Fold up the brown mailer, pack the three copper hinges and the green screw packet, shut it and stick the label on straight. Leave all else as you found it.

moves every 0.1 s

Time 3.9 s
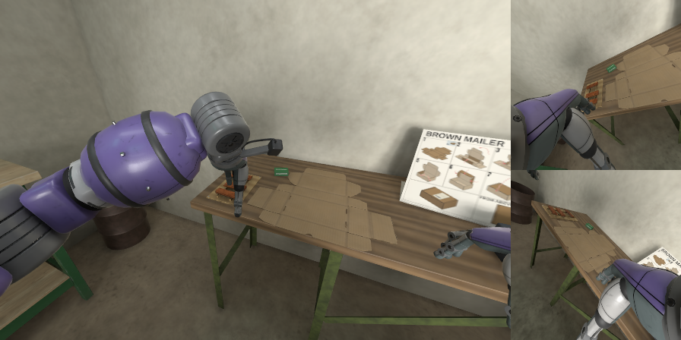C528 R591578302500600500496500600096t515488623i521606624m504606625r487607622e607482222 L491566347500600500504500400096t515512623i521394624m504394625r487393622e427542292 E498528

hold
E501510
E503534
E506561
E507577
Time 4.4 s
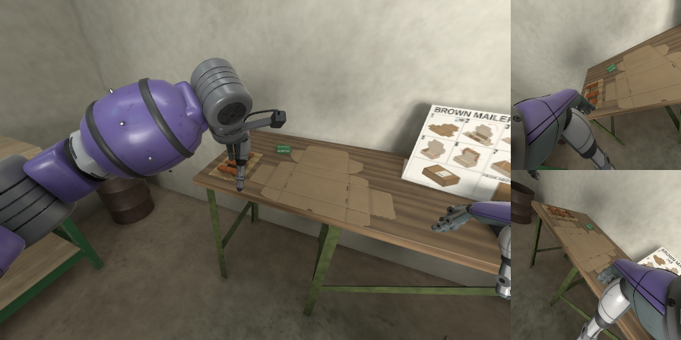C536 R592574302500600500498500600096t515488623i521606624m504606625r487607622e607478222 L493563348500600500502500400096t515512623i521394624m504394625r487393622e428539294 E499536

E507571
E504547
hold
hold
hold
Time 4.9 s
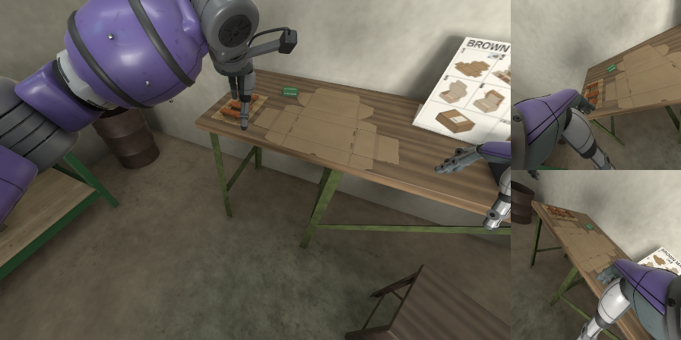C548 R593570302500600500499500600096t515488623i521606624m504606625r487607622e607474222 L495558351500600500501500400096t515512623i521394624m504394625r487393622e429535298 E500548

hold
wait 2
R500499500 L500498500
R500492500e505499495 L500491500e508509499
R500483500501500500500e510496490 L500482500501500500500e515513498
R501477500e512493489 L501477499e518508496
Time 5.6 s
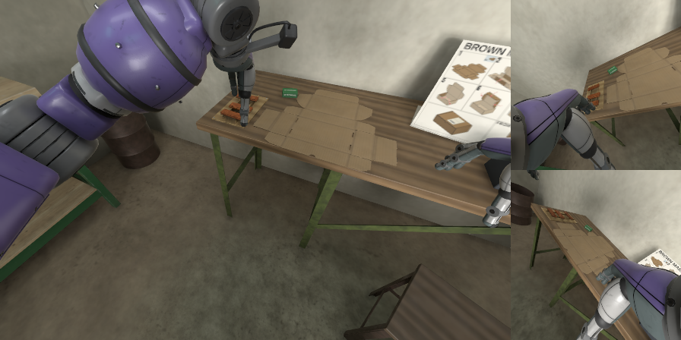C548 R593569303500600501499499600096t515488623i521606624m504606625r487607622e608477221 L495557352500600501501501400096t515512623i521394624m504394625r487393622e432541299 E500548

R501477500e513493490 L500477500e518503495
R500480500e515497492 L500481500e518502493
R500489500499500500500e515504495 L500491500499500500500e518508493
R500498500e510508497 L500500500e515512495
Re503506499
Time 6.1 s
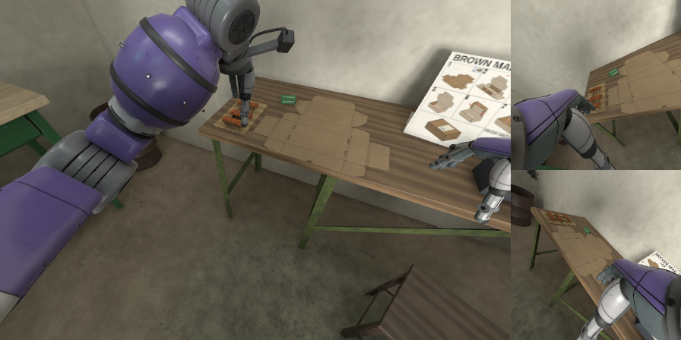C548 R593571306500600500499500600096t515488623i521606624m504606625r487607622e615485220 L495560354500600500501500400096t515512623i521394624m504394625r487393622e440553298 E500548

hold
hold
hold
B502500497
B511502489
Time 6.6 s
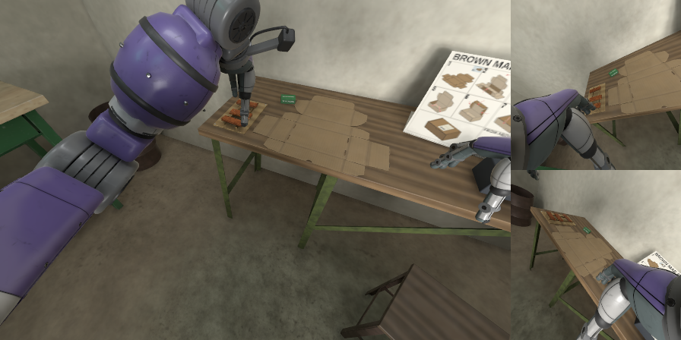C548 R593571306500600500499500600096t515488623i521606624m504606625r487607622e615485220 L495559354500600500501500400096t515512623i521394624m504394625r487393622e441553298 E500548

B524504476
B537506463
B548507451
B556507443
B561507437
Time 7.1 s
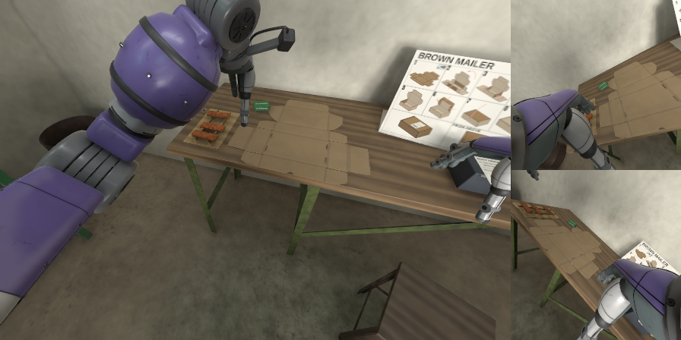C548 R593571306500600500499500600096t515488623i521606624m504606625r487607622e615485219 L495559354500600500501500400096t515512623i521394624m504394625r487393622e440553294 E500548

B565508433
B563508436
B560507439
B552506447
L502499498 B543506455
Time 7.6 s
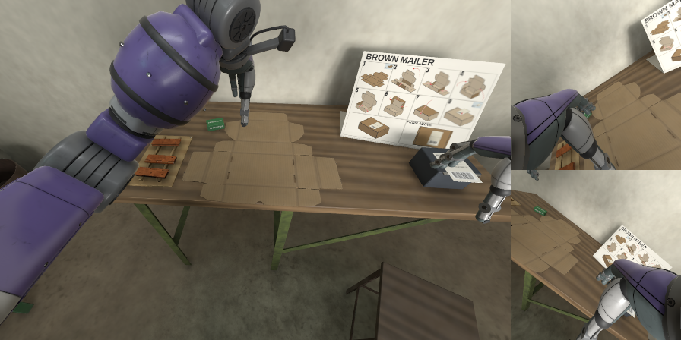C548 R593571305500600500499500600096t515488623i521606624m504606625r487607622e615485218 L495559354500600500500500400096t515512623i521394624m504394625r487393622e440553294 E500548

B531505467
B520503479
hold
hold
hold
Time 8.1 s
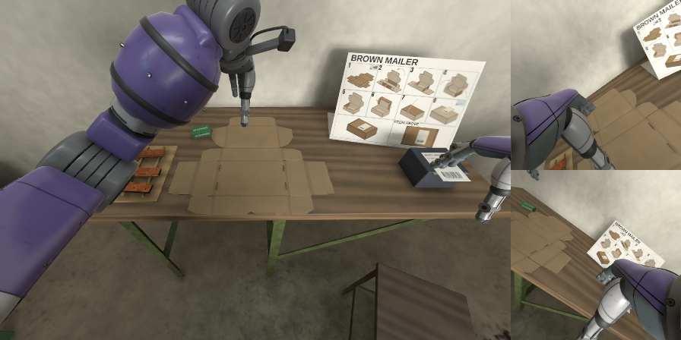C548 R593571306500600500499500600096t515488623i521606624m504606625r487607622e615485220 L495559354500600500500500400096t515512623i521394624m504394625r487393622e441553299 E500548

hold
hold
hold
hold
hold
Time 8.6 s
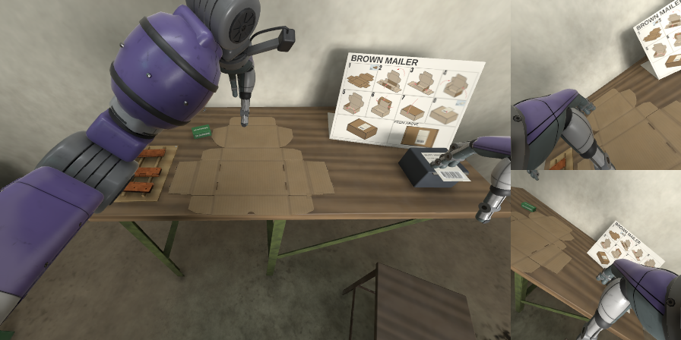C548 R593571306500600500499500600096t515488623i521606624m504606625r487607622e615485220 L495559354500600500501500400096t515512623i521394624m504394625r487393622e441553298 E500548

hold
hold
Lt509495502i500496498m500499500
Lt540471500i502488494m500489498r500496499
Lt558440485i504472483m500473493r498485494
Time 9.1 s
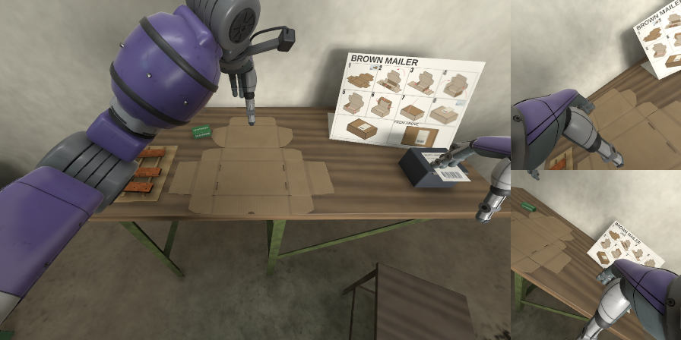C548 R593571306500600500499500600096t515488623i521606624m504606625r487607622e615485220 L495559354500600500501500400093t543496625i522389622m504386624r487390621e441553298 E500548

Lt546417465i505465474m500466486r497477489
Lt504414453i504472477m500473485r496474484
Lt481442466i502487487m500485489
Lm500490491r498490492
Lt489492496i501498497m501493493r499492492
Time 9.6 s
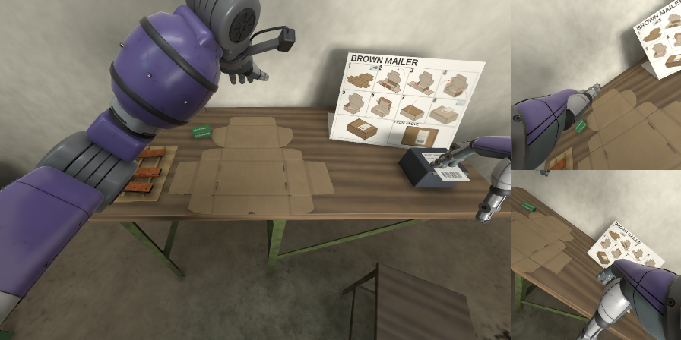C548 R593571306500600500499500600096t515488623i521606624m504606625r487607622e615485220 L495559354500600500501500400029t559399576i526359601m504350605r483360603e441553298 E500548

Lt495497499
Rt509505502i500504498m500501500 Lm500498498
Rt540530500i501512494m500511498r500505499 Lt498499500m500499499
Rt558560485i504528483m500526493r498515494 Lt499499499
Rt546583464i505535474m500534486r497523488
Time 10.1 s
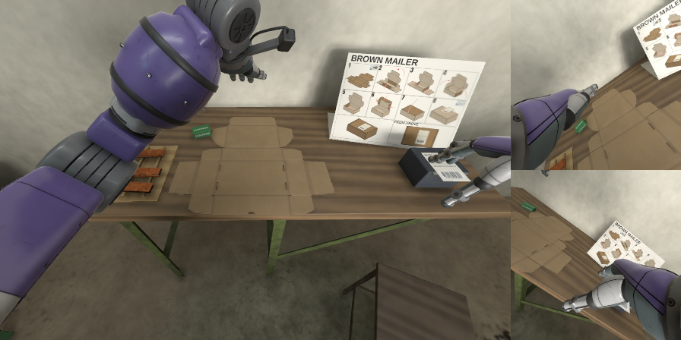C548 R593571306500600500499500600080t567530617i523624615m504626621r486617618e615485220 L495559354500600500501500400028t556396575i527359601m504347602r482355598e441553298 E500548

Rt504585453i505528477m501528485r496526484
Rt482558465i502513487m501516488r497516489 Lt501500500
Rt479529482m500510491r498513488
Rt491509494i500503496m500507493r499508492 Lt499500500
Rt495503499i501503496 Lt497499500
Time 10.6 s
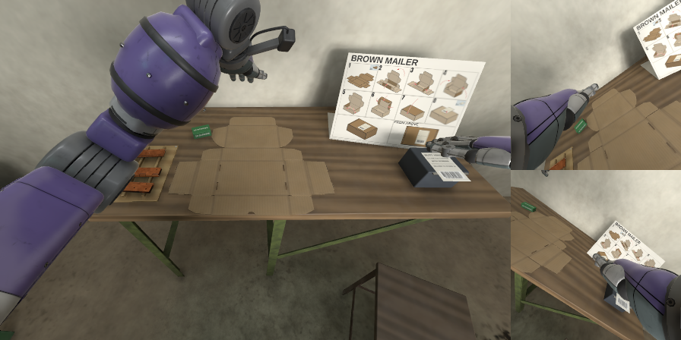C548 R593571306500600500499500600029t558603574i526641600m504652603r482644599e615485220 L495559354500600500501500400028t557396574i527359601m504347602r482355598e441553298 E500548

Rt497501501r500502498 Lt496499500
R500501502t498501500 Lt499500500
R501503504500499500500e506509501 Lt502501500
R501505506500499499500e510517502
R501507508501498499500e513522503 Lt501500500
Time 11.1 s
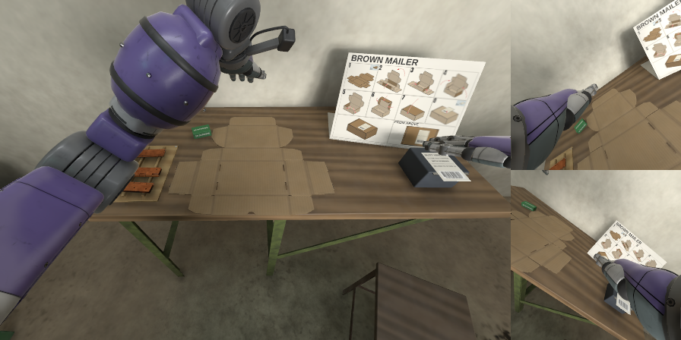C548 R594572307501600500498500600028t556604574i527641600m504653602r482645598e617489220 L495559354500600500501500400028t556396574i527359601m504347602r482355598e441553298 E500548

R501508511501498499500e514527505
R501510514501498499500t501500500e515533508
R499512517501498499500e516539510
R498513519501498498500t499500500e515544513
R496514520501498498500t497501500e512548517
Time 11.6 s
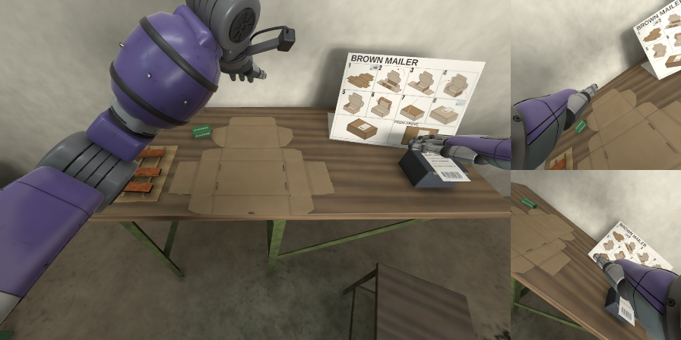C548 R593578316503600502494498600029t557604574i527641600m504653602r482645598e625507225 L495559354500600500501500400028t556396574i527359601m504347602r482355598e441553298 E500548

R493514521500498498500t496501500e510553518
R491514523500498499500t499500500
R487516524500498499500
R485516523499498499500
R481514522499498499500t501500500
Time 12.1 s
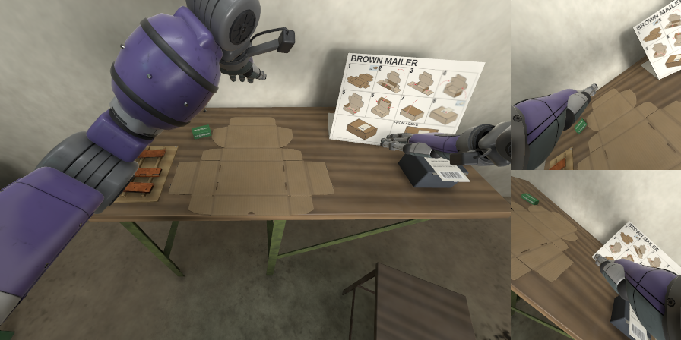C548 R587586328504600501491500600028t555604574i527641600m504653602r482645598e627536237 L495559354500600500501500400028t556396574i527359601m504347602r482355598e441554298 E500548

R478514521498498500500
R475513520497498500500e480547532
R473511518496498500500e477545531
R472510516496498501500e474540530
R472507514496498501500e473532527
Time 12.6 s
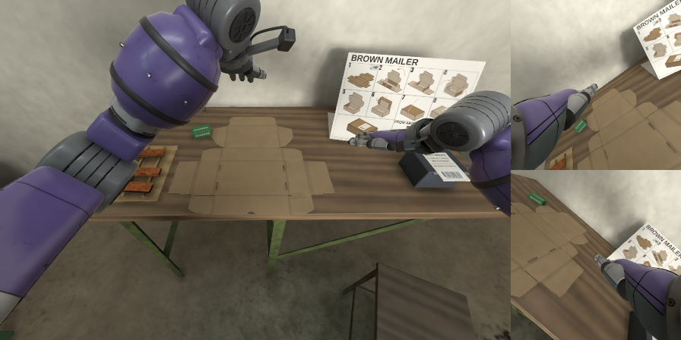C548 R574592337503600494487506599028t555604574i527641600m504653602r482645598e616559253 L495559354500600500501500400028t555396574i527359601m504347602r482355598e441553298 E500548

R473506511496498501500e473527525
R473505509496498500500e474523522
R476504506496498500500e476519518
R480501505497498501500e479514515
R484501503498498501500e484511511
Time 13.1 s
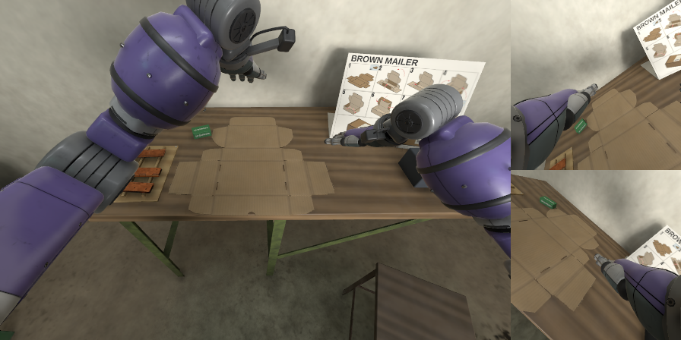C548 R561594341502599487483513598028t555604574i527641600m504653602r482645598e602571264 L495559354500600500501500400028t555396574i527359601m504347602r482355598e441553298 E500548

R488501501498498500500e489507508
R493501501e494503504
Re497501501
R500500500
hold
hold
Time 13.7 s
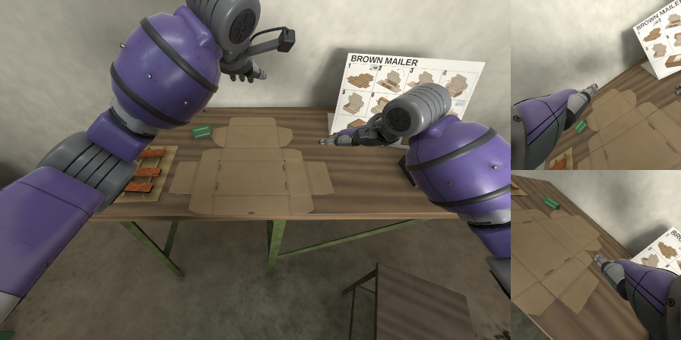C548 R558594341503599486482514597028t555604574i527641600m504653602r482645598e599573266 L495559354500600500500500400028t555396574i527359601m504347602r482355598e441553298 E500548

R497515509 L483513498499501500500
R494531518 L466526495498503500500
R492537522497500500500 L458533495497504500500
R495534520494500499500 L459531495497504500500
R498534519493500498500 L460531494496504501500
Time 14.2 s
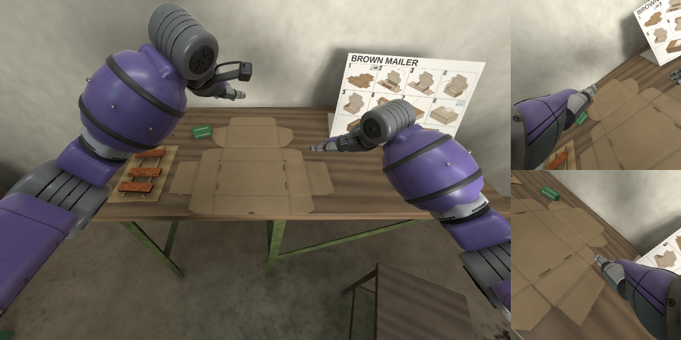C548 R556608349503598481482519597028t555604574i527641600m504653602r482645598e592576270 L480571352500600497495497400028t556396574i527359601m504347602r482355598e427562291 E500548

R499532516493500498500 L460531494496503501500
R500519510496500499500 L459531495497503500500
L458532495497504500500
R500500500 L459530494497504500500
L459532494497503501500
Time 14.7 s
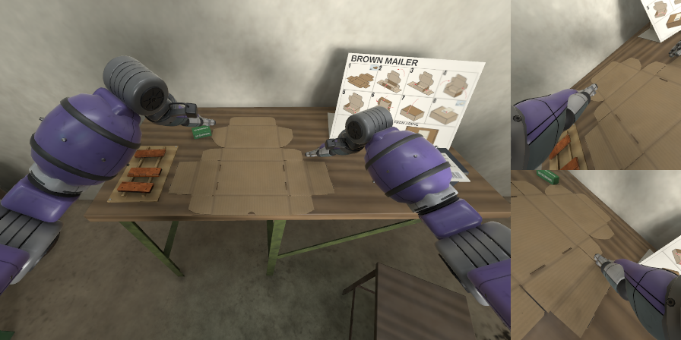C548 R556617353505597475483526595028t555604574i527641600m504653602r482645598e587576275 L458588349499600491488491401028t555396574i527359601m504347602r482355598e411569277 E500548

L461533497496504501500
L463535500495504501500e481501481
L471537504495503501500
R500500500 L479540507494501501500
L489540513492500501500
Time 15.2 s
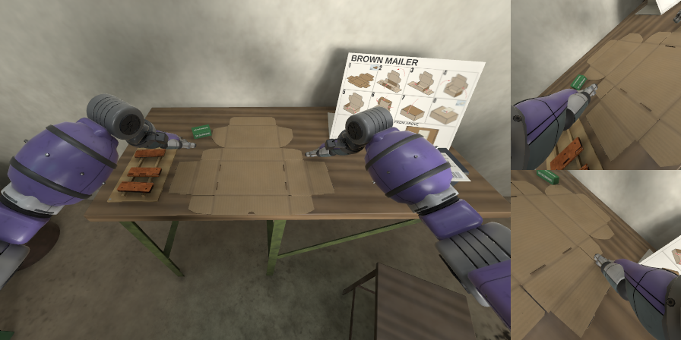C548 R556616353505597475483526595028t555604574i527641600m504653602r482645598e587576275 L441606349497598482483482403028t555396574i527359601m504347602r482355598e404570269 E500548

L495538515492500501500
L499523510495500501500
L500508503
hold
hold
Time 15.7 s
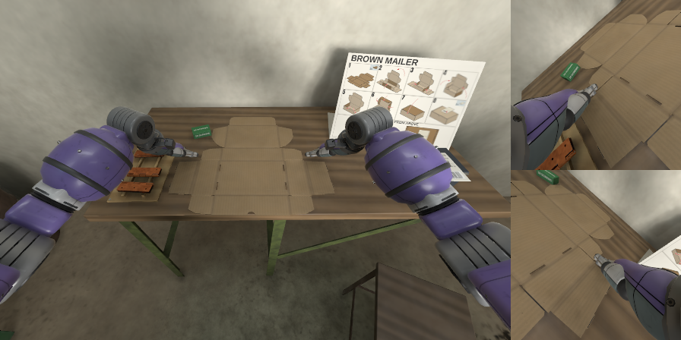C548 R556617353505597475483526595028t555604574i527641600m504653602r482645598e587576275 L439617352496596474483474405028t555396574i527359601m504347602r482355598e410572273 E500548

R500507500 L500506500
R500513499 L500512500501499501500
R500514498 L501513498
R500510497 L501510496
R500507493 L500506493
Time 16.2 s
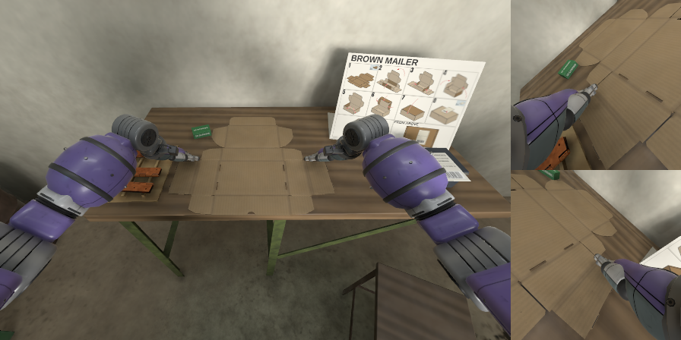C548 R556621352505597475483525595029t555604574i527641600m504654601r482645598e587578273 L440621352495597475485475405028t555396574i527359601m504346601r482355598e410573272 E500548

R500504487499500500500 L500503488
R501503478i500502497 L500502477
R501502469i500502497m500497504 L500502468i500497496m500503503
R501502465i500502497m500496505 L500502464499500500500m500503504
R500502466i500502496 L500501466i500497496
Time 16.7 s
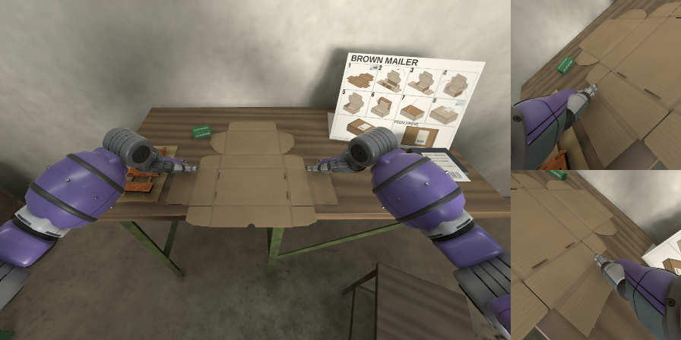C548 R556622341504597476483524595030t555604574i527642599m504656599r482645598e593581264 L440622340495597477485476404029t555396574i527358599m504345600r482355598e403575262 E500548

R500502468498499500500i500503496 L500501468i500497495
R501502470m501496505 L500502469i500497495m501504504
R501502471i501503495 L500502469i500498497e485494481
R501502472i501503495 L500502471i500499498m501504505
R500502476m500494506 L500502475i500501501m500504505
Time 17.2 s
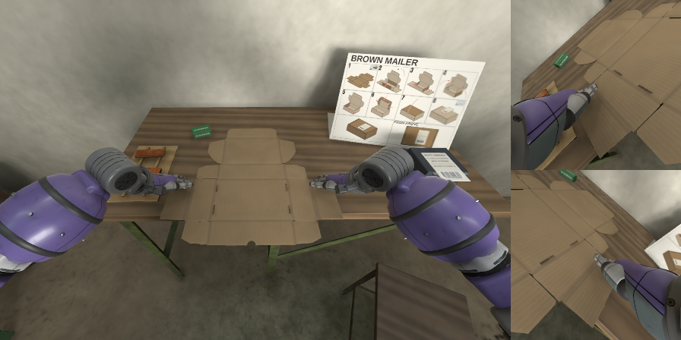C548 R556622326504597476482524595030t555604574i527643598m504656599r482645598e600581253 L440622325495597477485476404029t555396574i526358599m504345600r482355598e395574251 E500548

R500501483i500501498 L501502482i501498497
R500501490m500494506 L500502490m500505505
Rm501494506 L500502495m501505505
Li501497496m501505506
Rm501494507 Li500497495
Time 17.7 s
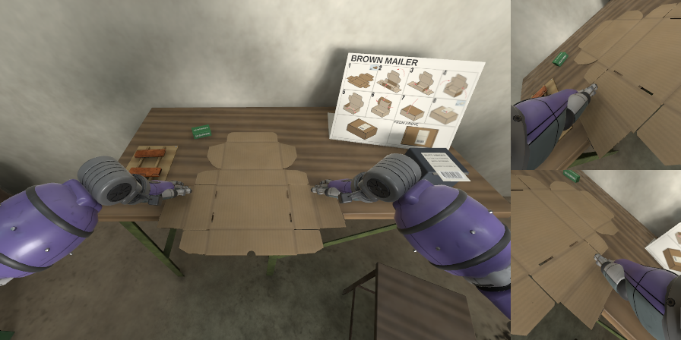C548 R556622321504597476482524595028t555604574i527641600m504653601r482645598e602581249 L440622320496597477485477404029t555396574i527359600m504346601r482355598e393573248 E500548

R500501498 L498500501499501500500i500497495
R499492497500498500500 L490492514502506499500i500496494
R497484494502494501500m501495506 L482484527506512498500i500497496m501504504
R492486487503489502500m500499501 L482487531508515497500m500501500
R487495479504486502500m500504496 L487496528508516496500i500499498m499497496
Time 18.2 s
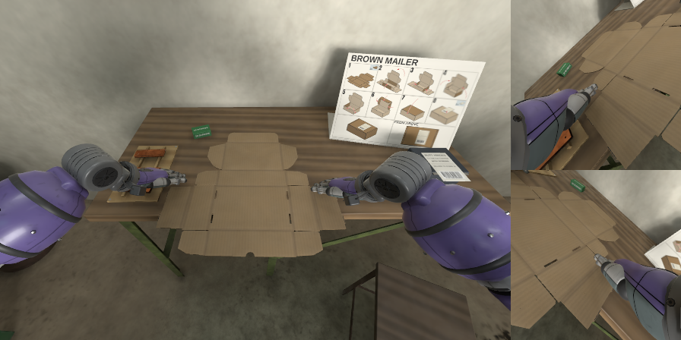C548 R555617318505598480473521594026t555604574i526641600m505649607r482645598e604579248 L435618329495599485470484406027t555396574i526357598m505351606r482355598e391569249 E500548

R481501473504483503500m499504495 L489503526509516495500m499496496
R477503470505482504500m499503496 L490505527509515495500i501498497
R474504469505482504500 L491507527509515495500m500499499
R473504469505481504500m500501499 L493508528509516495500
R473504470505481504500 L494509527509516495500
